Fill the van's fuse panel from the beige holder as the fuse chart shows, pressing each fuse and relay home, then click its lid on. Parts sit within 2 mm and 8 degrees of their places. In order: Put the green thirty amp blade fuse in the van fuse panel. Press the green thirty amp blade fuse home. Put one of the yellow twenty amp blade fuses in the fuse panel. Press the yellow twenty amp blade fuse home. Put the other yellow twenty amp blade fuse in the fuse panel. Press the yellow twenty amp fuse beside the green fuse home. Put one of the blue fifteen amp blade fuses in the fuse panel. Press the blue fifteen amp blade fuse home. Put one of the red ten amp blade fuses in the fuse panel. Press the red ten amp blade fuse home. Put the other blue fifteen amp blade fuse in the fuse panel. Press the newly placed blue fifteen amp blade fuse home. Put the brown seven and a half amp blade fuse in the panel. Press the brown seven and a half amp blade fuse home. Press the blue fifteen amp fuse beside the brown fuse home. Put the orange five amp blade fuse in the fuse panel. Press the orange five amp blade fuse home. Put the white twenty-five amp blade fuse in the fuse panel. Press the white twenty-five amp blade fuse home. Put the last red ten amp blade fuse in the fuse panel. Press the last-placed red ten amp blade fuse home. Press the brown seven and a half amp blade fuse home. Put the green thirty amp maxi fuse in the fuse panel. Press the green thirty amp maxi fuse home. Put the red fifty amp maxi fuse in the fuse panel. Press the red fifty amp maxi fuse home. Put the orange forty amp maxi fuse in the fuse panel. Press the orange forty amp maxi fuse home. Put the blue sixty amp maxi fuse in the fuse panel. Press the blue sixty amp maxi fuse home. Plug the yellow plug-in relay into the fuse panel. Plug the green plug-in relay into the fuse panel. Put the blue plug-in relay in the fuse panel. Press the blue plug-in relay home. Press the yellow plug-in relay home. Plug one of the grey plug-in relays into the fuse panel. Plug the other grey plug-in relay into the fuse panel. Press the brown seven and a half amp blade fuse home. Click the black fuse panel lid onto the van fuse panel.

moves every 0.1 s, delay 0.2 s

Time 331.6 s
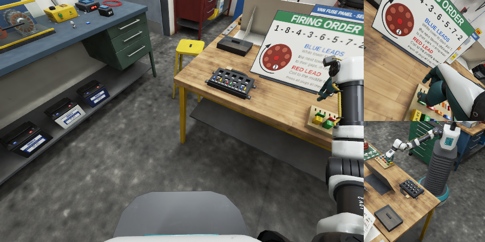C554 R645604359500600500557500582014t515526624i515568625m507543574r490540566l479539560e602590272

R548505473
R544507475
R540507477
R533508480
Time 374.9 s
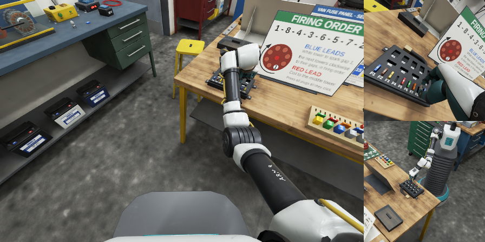C554 R568614396502600502561497579005t516532624i515561625m507545563r490543556l478541551e540595302

R478497513500501500500
R478498513500501500500
R479499512501502500500
R480502510
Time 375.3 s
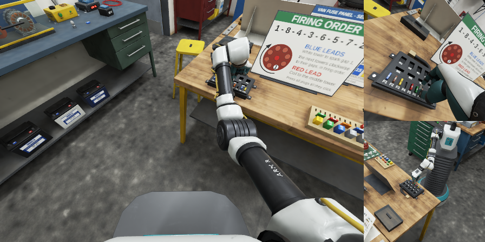C554 R560612401502600502563497578005t516532624i515561626m507545563r490543556l478541551e535589305

R487507506
R494511502
R498513500
R499510499
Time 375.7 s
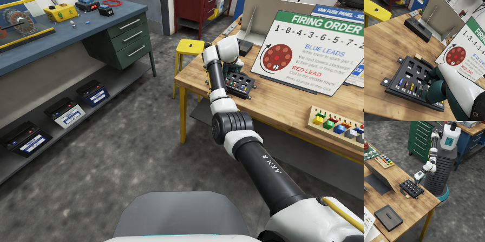C554 R554614405502600502564497577005t517532624i515561626m507545563r490543556l478541551e532585307

hold
R499500498
Rt500509497i502488496
hold
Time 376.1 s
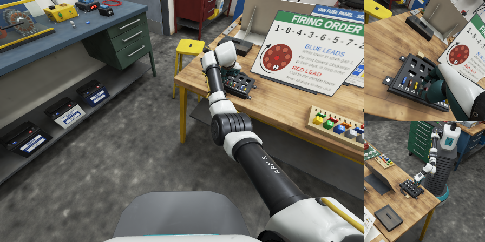C554 R554618405502600503564497577001t517536624i516558625m507545563r490543556l478541551e532587306

hold
hold
Rt500507498i502490497
Rt500502499i501497499
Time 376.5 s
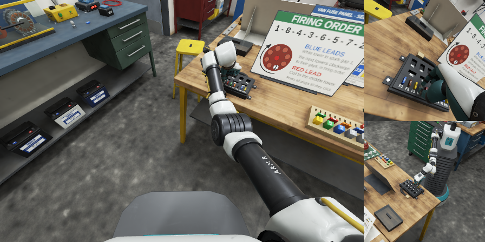C554 R554618405502600503564497577000t517536623i516558625m507545563r490543556l478541551e532587306

Rt500499500i500501500
Rt500497500i499503500
Rt500495500i499505500
Rt499492500i499509500m500499505r500498503l500500503
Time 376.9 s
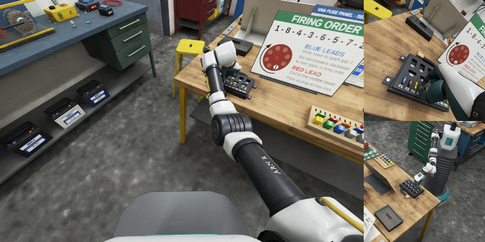C554 R554618405502600503564497577002t516535624i516559625m507545563r490543556l478541551e532587306

Rt499493501i499509500m500499504l500499503
Rm499499508r500498507l501498506
Ri500501500r500500504
R499495499i500499500m499501504r500500503l500500503
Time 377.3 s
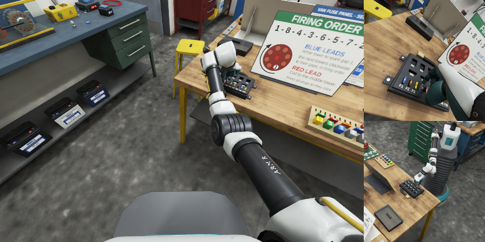C554 R554619405502600503564497577014t516527624i515568625m507544567r490541559l478541554e532587306

R499493499i500498500m500500502r500500502l500500502
R499490499m500500502r500500502
R499489499500499500500m500500502r500500502
R499487499498493501500m500500502r500500502l501500501
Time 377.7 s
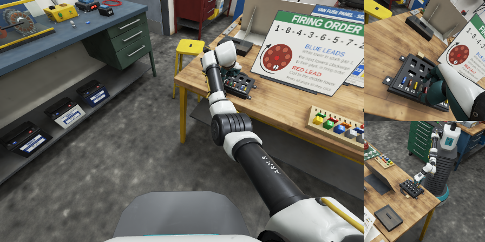C554 R554617405502600503564497577015t515526624i515569625m506543572r490541563l478539558e532586306

R500486499497488502500
R500489499498490502500r500499501
hold
hold
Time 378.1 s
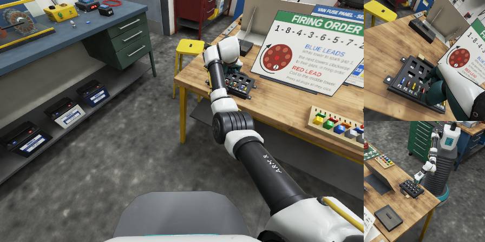C554 R554613405500600500555500583014t515526624i515568625m506543574r490541566l479539559e534585307

hold
R500500499498501500500
R500501500496501501500
R500501500495501502500
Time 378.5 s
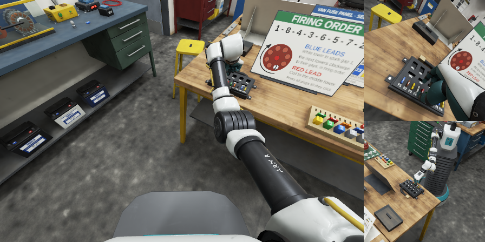C554 R554613405499600499554501584014t515526624i515568625m506543574r490540566l479539559e534584307

R500501500495502502500
R500502500495502502500
R499501500495502502500
R499501500495502502500
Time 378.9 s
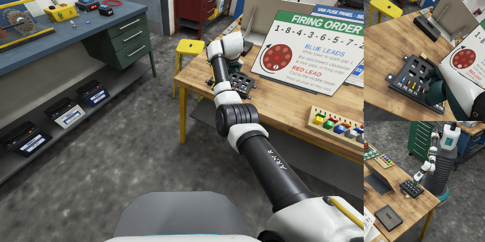C554 R554614405497600492556509582014t515526624i515568625m506543574r490540566l479539559e535578310

R499502499495502502500
R500505499496501501500
R499507499
R499507498499500500500
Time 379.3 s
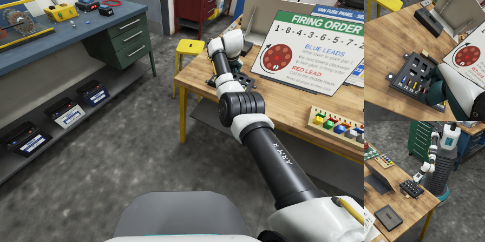C554 R554616406494599486558515580014t515526624i515568625m506543574r490540566l479539559e536571312

R499505498
R499503498
hold
hold
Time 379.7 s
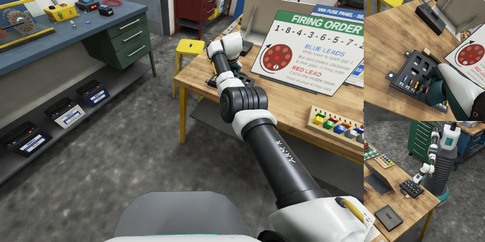C554 R554619406494599484558517580014t515526624i515567625m506543574r490540566l479539559e536568313

R498500497
R498500496t500505500i500497501
hold
Rt499505500i500495500
Rt500505500i501493500
